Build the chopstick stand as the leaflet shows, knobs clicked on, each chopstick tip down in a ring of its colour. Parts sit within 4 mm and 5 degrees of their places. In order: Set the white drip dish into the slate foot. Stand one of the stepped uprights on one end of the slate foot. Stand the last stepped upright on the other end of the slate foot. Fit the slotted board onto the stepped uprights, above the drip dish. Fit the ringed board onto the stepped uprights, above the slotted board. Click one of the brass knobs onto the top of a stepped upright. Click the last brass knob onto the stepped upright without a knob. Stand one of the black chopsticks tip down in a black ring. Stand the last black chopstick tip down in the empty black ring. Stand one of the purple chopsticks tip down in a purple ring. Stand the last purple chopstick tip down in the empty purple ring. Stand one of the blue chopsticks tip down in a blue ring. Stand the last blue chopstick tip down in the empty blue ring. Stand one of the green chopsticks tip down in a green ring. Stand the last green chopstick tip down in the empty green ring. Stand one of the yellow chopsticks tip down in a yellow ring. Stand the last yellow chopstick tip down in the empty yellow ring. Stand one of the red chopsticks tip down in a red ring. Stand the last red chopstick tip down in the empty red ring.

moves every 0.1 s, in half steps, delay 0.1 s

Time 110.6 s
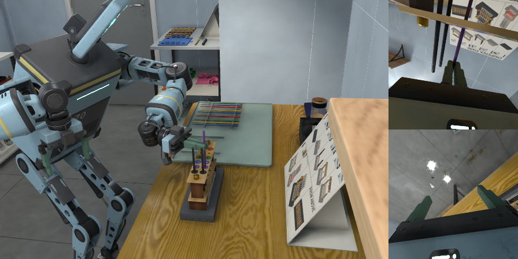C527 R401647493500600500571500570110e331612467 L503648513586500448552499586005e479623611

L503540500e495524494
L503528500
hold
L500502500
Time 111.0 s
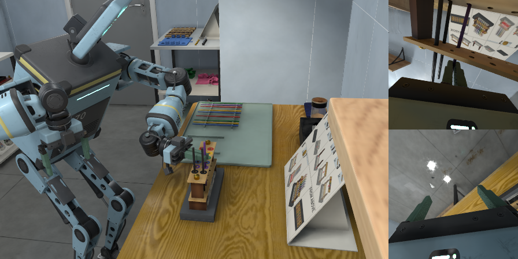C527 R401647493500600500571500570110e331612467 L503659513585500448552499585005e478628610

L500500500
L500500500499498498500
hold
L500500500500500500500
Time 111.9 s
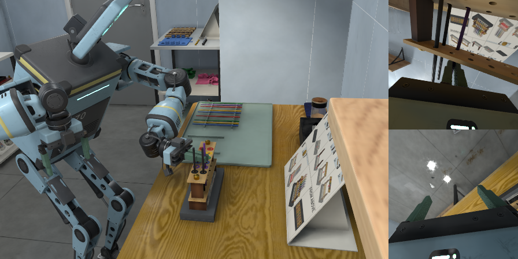C527 R401647493500600500571500570110e331612467 L503659513586500448552500586014e478629610

hold
L495500504
L480500511
L471498531502500503500
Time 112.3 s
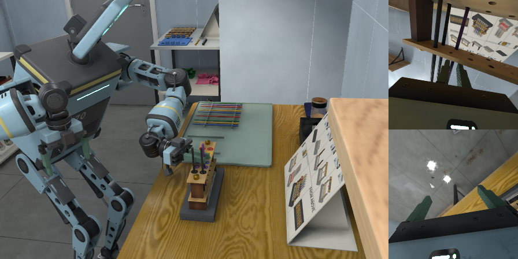C527 R401647493500600500571500570110e331612467 L502659514586500448552500586017e478629610

L472496561504498512500e526484538
L485494587508496519500e537472560
L504492602512494528500e544468580
L522490608515492534500e545468597
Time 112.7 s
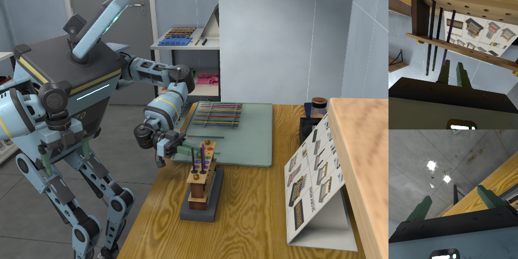C527 R401647493500600500571500570110e331612467 L497658525586508449551501586017e483625618

L527488611513492536500e539466607
L527490611513492536500e533468615
L527490611514492537500e523470615
L527490611514492537500e514474617
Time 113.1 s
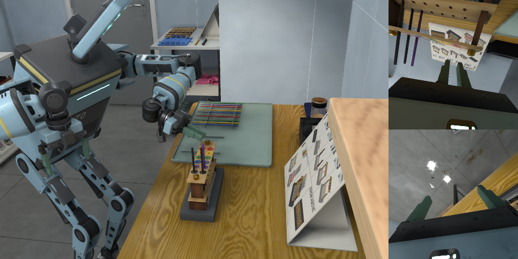C527 R401647493500600500571500570110e331612467 L502656549583535456545505589017e492619640

L526496612514492537500e505478619
L524500614514492537500e496478621
L523504612514494537500e487484615
L523514612514494537500e481494610
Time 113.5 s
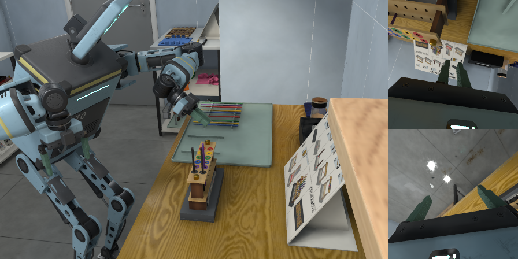C527 R401647493500600500571500570110e331612467 L508655573572560465539506592017e493614665

L523522612514492537500e476500604
L522526611513492536500e471506595
L523528609512494534500e467510590
L522530608512494531500e465510582
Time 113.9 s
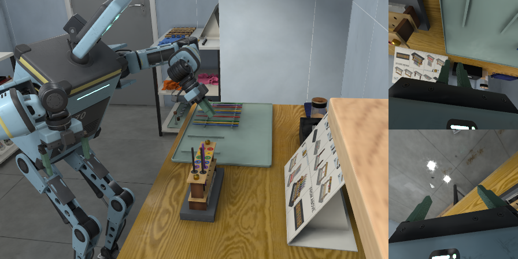C527 R401647493500600500571500570110e331612467 L513659597555580476532506594017e487613688

L524530607511494527500e463510573
L524530607509496524500
L524530607507496522500
L524528607508496519500
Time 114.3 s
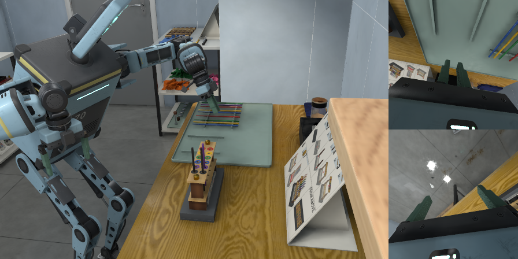C527 R401647493500600500571500570110e331612467 L518665620538591484528505596017e479616705

L525530605507496515500
L525528605506498513500
L525528605504498512500
L527528604506498511500
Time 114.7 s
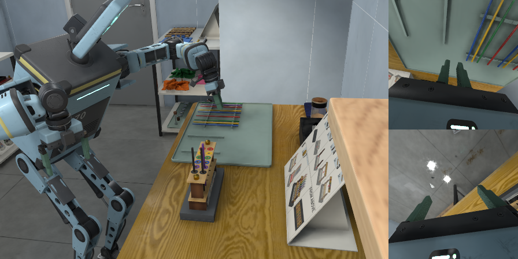C527 R401647493500600500571500570110e331612467 L523672644526596490525504597017e469620716

L527528604506496511500
L527526604504496512500
L525528605504498512500
L527530604504498512497
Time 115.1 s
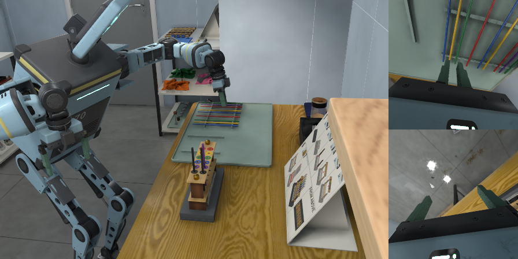C527 R401647493500600500571500570110e331612467 L528677664519598493523502597017e462621723

L527534604506498511500
L526534602505498509500
L526536602505496509500
L526536600506496511500
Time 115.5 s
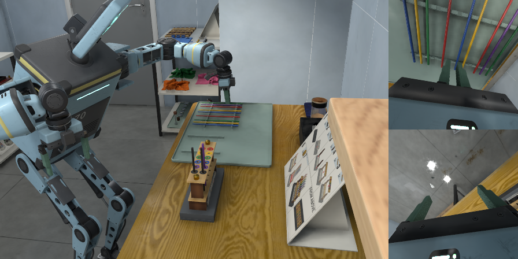C527 R401647493500600500571500570110e331612467 L534684687510599497521501598014e459622725

L525534592505498509500
L521530578503498507500
L515522557502498506500
L508512532502500503500
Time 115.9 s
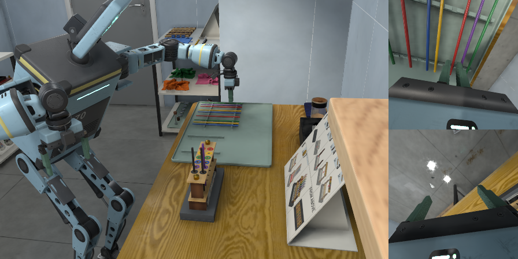C527 R401647493500600500571500570110e331612467 L539692710502600500519500598014e463623722

L503504513
hold
hold
hold
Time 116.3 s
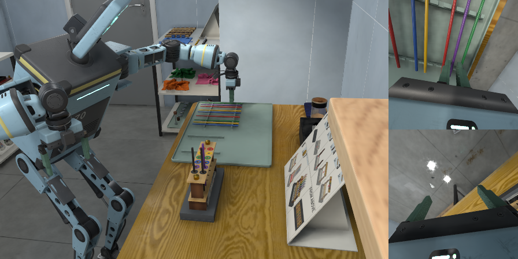C527 R401647493500600500571500570110e331612467 L540694714500600501519499598014e464624721

hold
L503500500
hold
hold
hold
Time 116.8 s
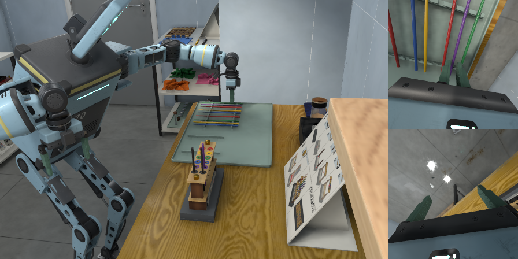C527 R401647493500600500571500570110e331612467 L540694714500600501519499598014e464624721

L499510498
L497522500
L498528501
L500528500
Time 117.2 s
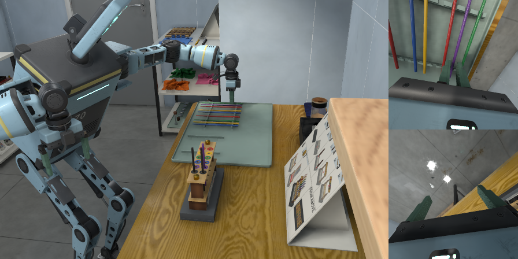C527 R401647493500600500571500570110e331612467 L540696714500600501519499598014e464624721

L500520500
L500512500
L500506500
hold
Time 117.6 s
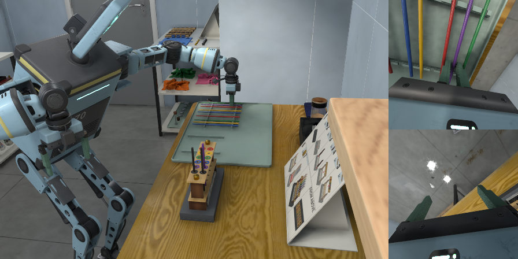C527 R401647493500600500571500570110e331612467 L540701714500600501519499598014e465625720

hold
hold
L501500502500500500485
hold
L500500500
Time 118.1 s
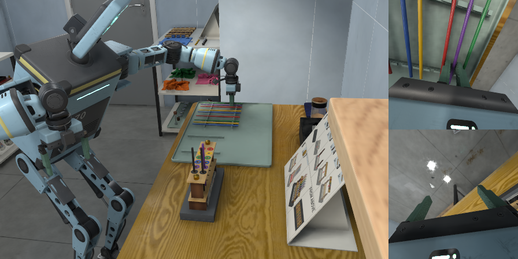C527 R401647493500600500571500570110e331612467 L540701714500600501519499598012e465625720

hold
L499490498
L498474501
L496454488
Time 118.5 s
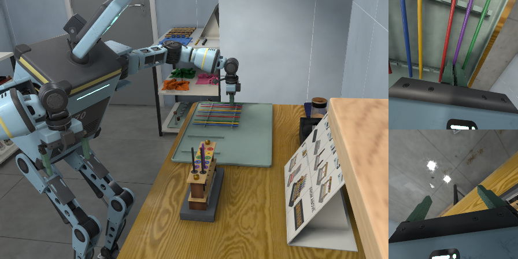C527 R401647493500600500571500570110e331612467 L540700714500600501519499598005e465625720

L491438466499500498500
L485438440498502494500
L478448418497502493500
L477458401495502491500
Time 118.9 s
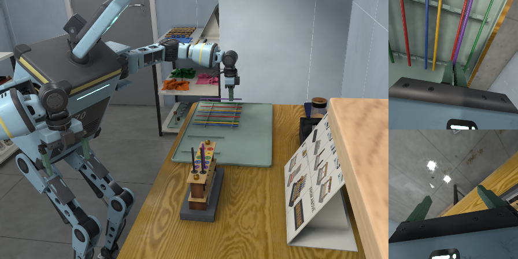C527 R401647493500600500571500570110e331612467 L538689707503600501519499598005e462623723

L476464396495502491500
L475466395494502489500
L473466396496502488500
L475466395496504488500
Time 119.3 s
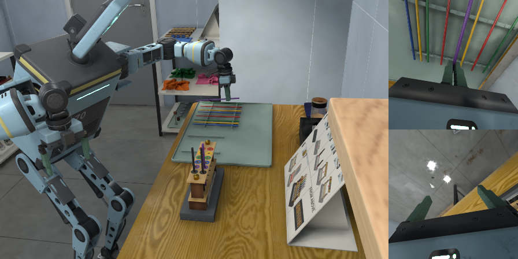C527 R401647493500600500571500570110e331612467 L534680685511599497521500598005e460622724

L476466396495504491500
L476466396495502491500
L476466396494502489500
L476464396494502489500e536492468
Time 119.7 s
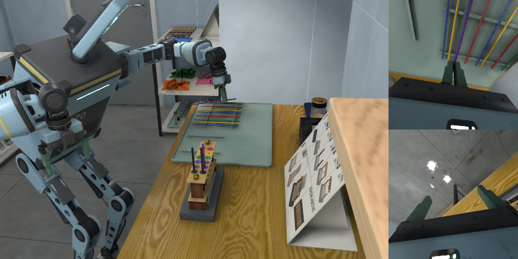C527 R401647493500600500571500570110e331612467 L528673662519598494523502597005e463622721

L476464396496502488500e541486462
L476466396496502488500
L476466396496504488500
L478464395494504487500
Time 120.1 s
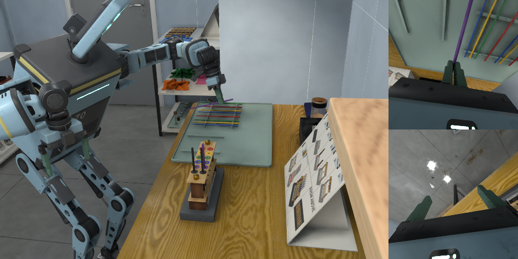C527 R401647493500600500571500570110e331611467 L523665640528596490524503597005e472620714

L479466397493504482500
L478464395492504481500e541486439
L478464395491504479500e539480433
L478462395490504475500
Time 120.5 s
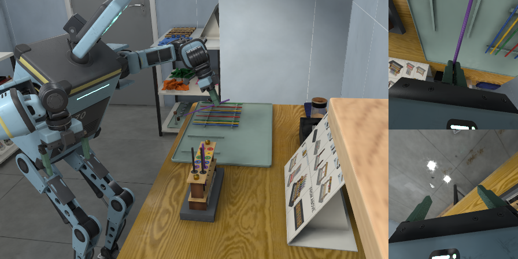C527 R401647493500600500571500570110e331612467 L518657616539591484528505596005e481618700

L479462394489506470500
L481462393489506470500
L481460393488506469500
L481458393487506467500e521482411
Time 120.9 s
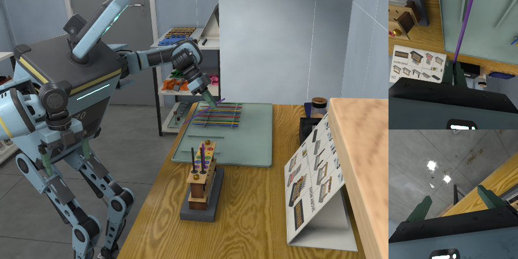C527 R401647493500600500571500570110e331612467 L513649593555580476532506594005e489615683

L480458395485508466500e513482408
L479458394487508464500e509486406
Re500500500 L478460392487506464500e504488399
L478458392485506466500e497486397
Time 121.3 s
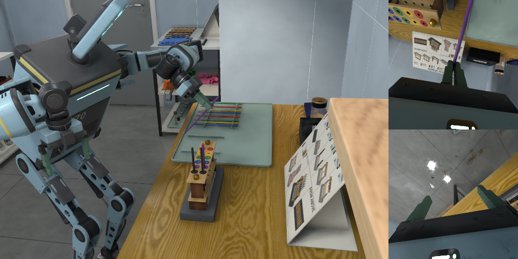C527 R401647493500600500571500570110e331612467 L509640570572561466539506592005e493612663

L476456393485506466500e493488401
L476458393487508467500e485492402
L476456393488508466500e479492404
L476458393487506464500e473488409
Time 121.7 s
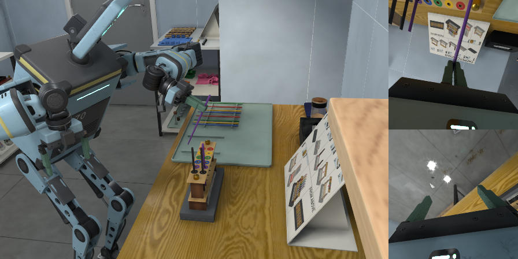C527 R401647493500600500571500570110e331612467 L504630547582537457544505589005e491609641

L475460395485506466500e467490411
L476466399487506467500e465498418
L479478409489506470500e466508425
L485494433493506478500e472508443
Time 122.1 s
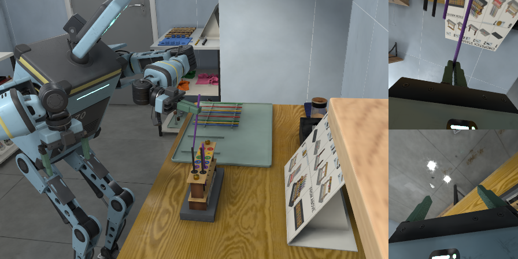C527 R401647493500600500571500570110e331612467 L498622524586511451549502587005e484607621

L491514463496504488500
L497518487
hold
L503504500500500500500
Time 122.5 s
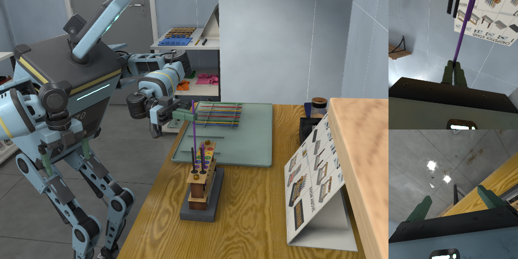C527 R401647493500600500571500570110e331612467 L496623514586500448552500586005e480610613

hold
hold
hold
L498502501
L498504501499500498500
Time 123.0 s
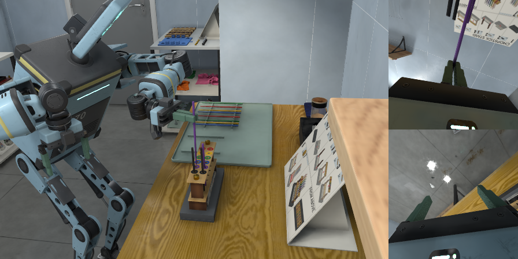C527 R401647493500600500571500570110e331612467 L496624514586500448552500586005e480610613

L498508501
L500510500
L500516500
L500524500
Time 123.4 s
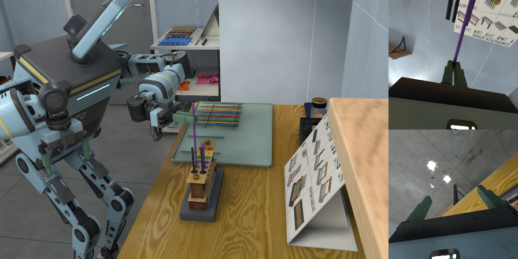C527 R401647493500600500571500570110e331612467 L496625515585499448552500585005e480611613

L500538500
L501550502e499520496
L501554502
L500552500
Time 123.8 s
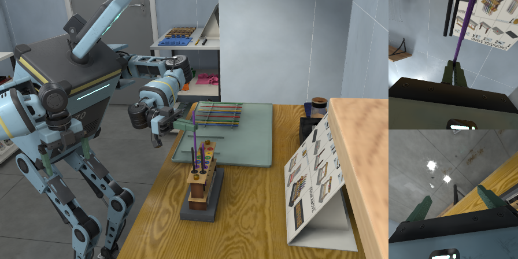C527 R401647493500600500571500570110e331612467 L496633515585499448552500585005e480615612

L500550500
L500546500
L500550500e494526489
L502556499e494528492
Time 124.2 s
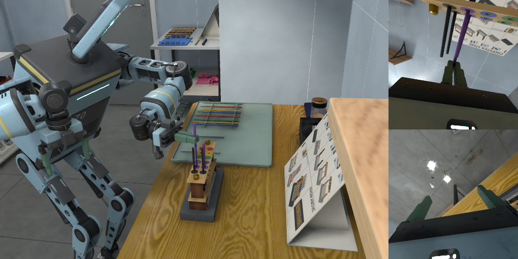C527 R401647493500600500571500570110e331612467 L496643515585499448552500585005e480622611

L502556499e493532491
L501550502e495528497
L501540502e496524498
L500526500e495516494
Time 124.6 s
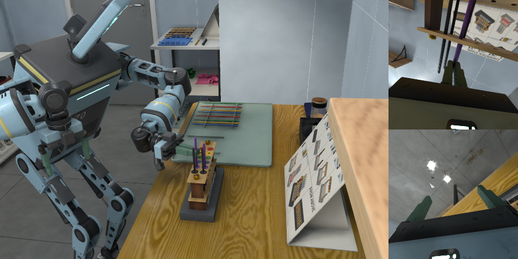C527 R401647493500600500571500570110e331612467 L496655515585499448552500585005e478628610

L500516500502498499500
hold
L500500500500500500500
hold
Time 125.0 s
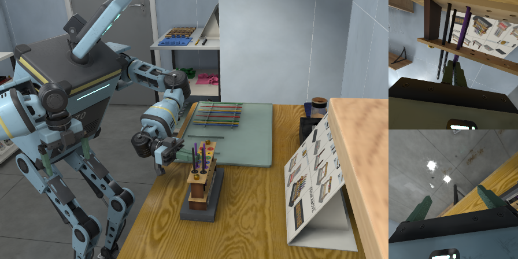C527 R401647493500600500571500570110e331612467 L496659515586499449551499586005e478630609

L500500500500500500512
hold
hold
hold
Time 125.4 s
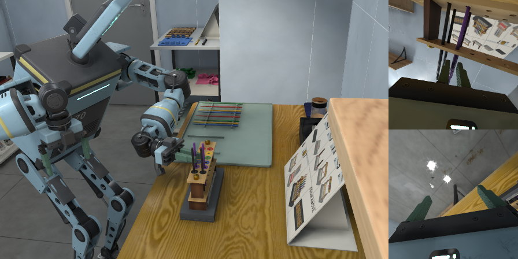C527 R401647493500600500571500570110e331612467 L496659515586499448552500586017e478630609

L498498501
L486500508
L473500521501500502500
L472500548503498507500
L483498578507496518500e532482546
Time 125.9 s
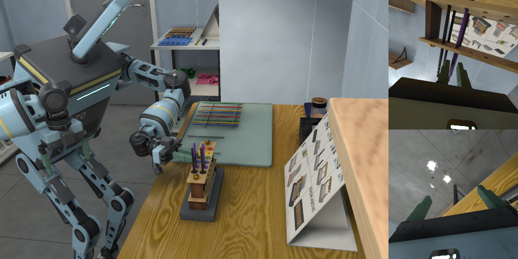C527 R401647493500600500571500570110e331612467 L493659517586500448552500586017e478630610

L506498597510496525500e546476576
L526496607512494531500e549476597
L538498608512492534500e544476603
L539502610513492536500e537478611
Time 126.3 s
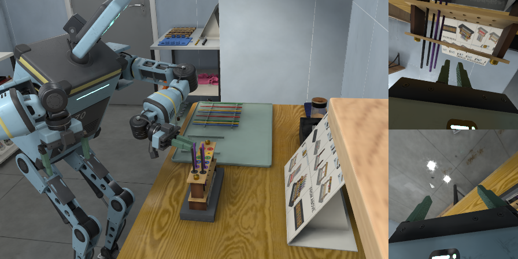C527 R401647493500600500571500570110e331612467 L493658536586518452549503587017e487626625

L536510609515494534500e528484616
L536514609515494534500e518484616
L537524611513492536500e510490618
L535530608513492536500e501492617
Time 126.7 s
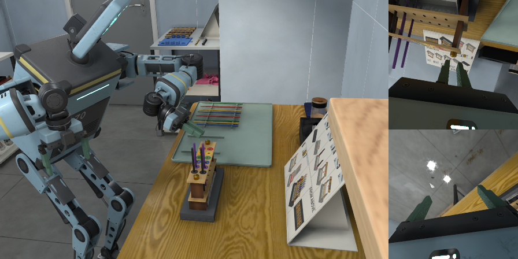C527 R401647493500600500571500570110e331612467 L500659557581540458544505590017e493622650

L534536606513492536500e493492613
L532540605513494533500
L531542603513494533500
L531544603512494534500
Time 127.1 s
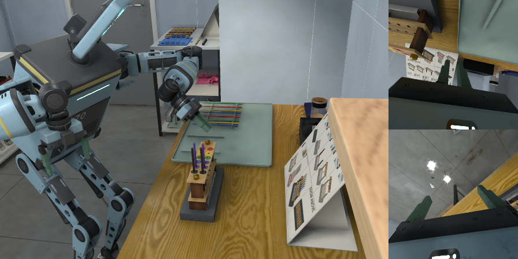C527 R401647493500600500571500570110e331612467 L508666580570564467538507592017e492621674

L530544602512494534500e467498587
L530544602513492533500e467496577
L530542602513492533500e467500570
L528542603513494533500e468500559
